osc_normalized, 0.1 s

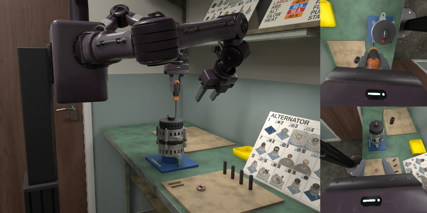R 432 -270 366, 0 71 -71, 100 0 0, 50. L 513 111 353, 0 0 -100, -100 8 0, 32. Base. Camera -87 -1055 494, 40 90 -17, 91 -40 0

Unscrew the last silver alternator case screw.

[0.000, 0.000, 0.000, 0.000, 0.000, 0.000, 0.10, 0.003, 0.002, -0.017, 0.000, 0.000, 0.000, 0.58, 0.000, 0.000, 0.000]
